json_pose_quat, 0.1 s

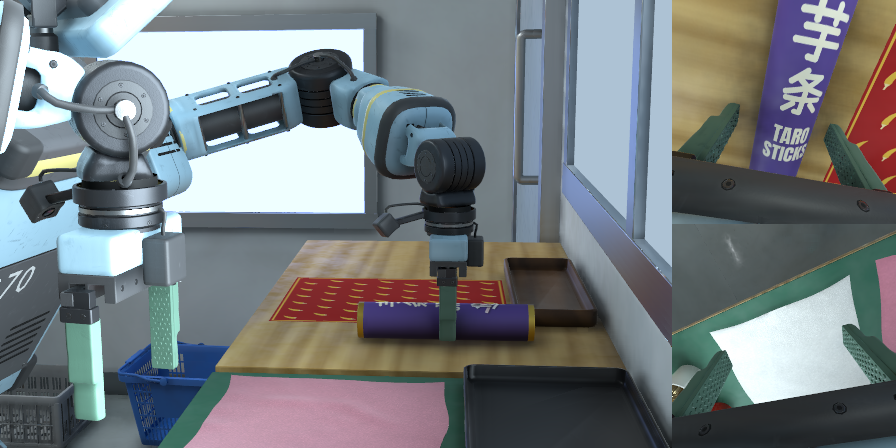R 439 -362 137, 0 0 -100, 0 100 0, 110. L 575 247 25, 0 1 -100, -17 98 1, 85. Base. Camera 813 -1035 391, -29 94 -18, 96 29 -1
{"right": {"position": [0.439, -0.362, 0.137], "rotation": [0.000, 0.000, -1.000, 0.000], "gripper": 0.110}, "left": {"position": [0.575, 0.247, 0.025], "rotation": [0.002, 0.088, -0.996, -0.004], "gripper": 0.085}, "base": [0.000, 0.000, 0.000]}

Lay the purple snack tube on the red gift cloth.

{"left": {"position": [0.575, 0.247, 0.021], "rotation": [0.001, 0.087, -0.996, -0.004]}}
